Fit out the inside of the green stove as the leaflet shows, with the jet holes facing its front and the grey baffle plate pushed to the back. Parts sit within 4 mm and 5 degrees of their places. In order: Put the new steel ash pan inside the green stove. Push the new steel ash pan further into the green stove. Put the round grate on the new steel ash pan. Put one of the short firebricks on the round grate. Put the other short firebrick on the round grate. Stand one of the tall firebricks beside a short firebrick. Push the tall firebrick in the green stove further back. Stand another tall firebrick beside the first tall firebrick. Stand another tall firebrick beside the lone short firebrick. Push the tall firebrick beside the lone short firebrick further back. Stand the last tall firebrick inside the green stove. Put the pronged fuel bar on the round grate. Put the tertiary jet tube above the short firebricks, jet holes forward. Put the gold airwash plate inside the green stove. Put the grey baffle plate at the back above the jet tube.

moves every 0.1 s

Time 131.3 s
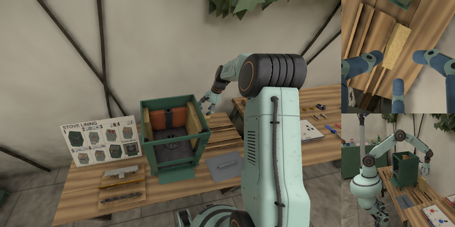C549 R555651390485599497488501599046t500468647i527515646m473516647e557543317 E490549

R496529503503493495500
R496519502502495497500
R498509501
hold
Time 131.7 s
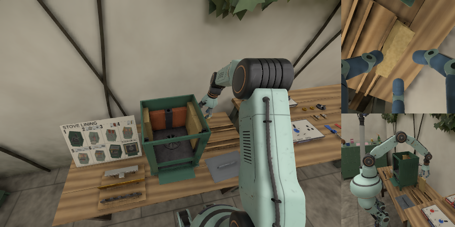C549 R554658390489599498481500598046t500468647i527515646m473516647e556547320 E490549

hold
R500506500
R500514500
R500520500500499499500
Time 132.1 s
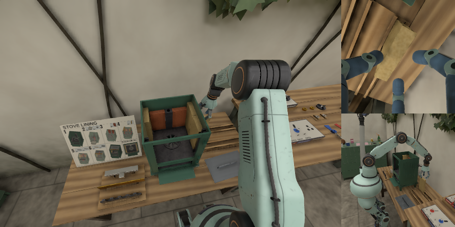C549 R554662391489599498481500598046t500468647i527515646m473516647e556548321 E490549

R500522500t500506500i495498500m505497500
R500518500t500512500i490494500m510494500
R500514500t500512500i490494500m510494500
R500507500t500501500i490494500m510494500
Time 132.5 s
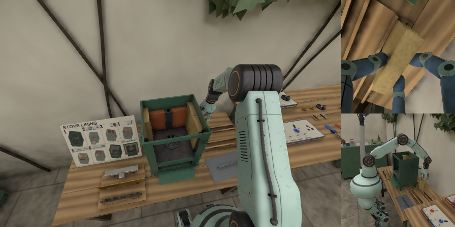C549 R554669391490599498481500598031t500476648i519513647m481513647e556553324 E490549

Rt500509496i491493495m509493495
R500502500t500520490i482487488m518487488
Rt500529484i476483480m524483480
Ri481483484m519483484
